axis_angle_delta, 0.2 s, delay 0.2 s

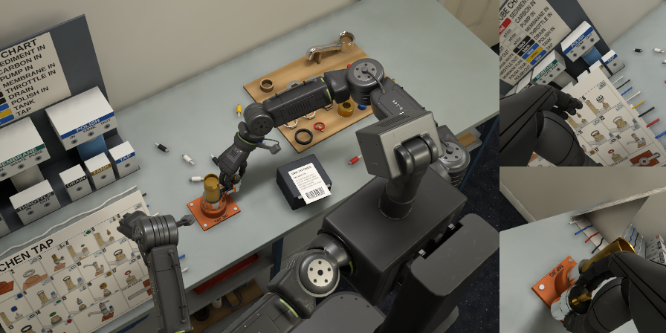R 489 80 93, 0 0 -100, -2 100 0, 30, tips 12 18 104, 20 61 105, 5 59 105, -8 34 50, -18 33 46. L 394 410 301, 0 0 -100, -100 0 0, 81, tips 13 10 103, 18 -89 104, 3 -90 105, -11 -90 102, -24 -88 86. Base. Camera -259 667 1597, 42 -36 -83, -65 -76 1

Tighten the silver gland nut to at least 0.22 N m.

right position: -0.1 -0.1 -0.1; rotation: -0.01 0.00 -1.00 42.3; gripper: 1.4; thumb: 0.1 1.5 -0.3; index: -0.1 -0.7 -0.1; middle: 0.0 -0.6 -0.2; ring: 0.0 0.1 -0.2; little: 0.0 0.1 -0.2
left position: 0.0 0.1 0.0; rotation: 0.64 -0.69 0.34 0.1
base: 0.0 0.0 0.0
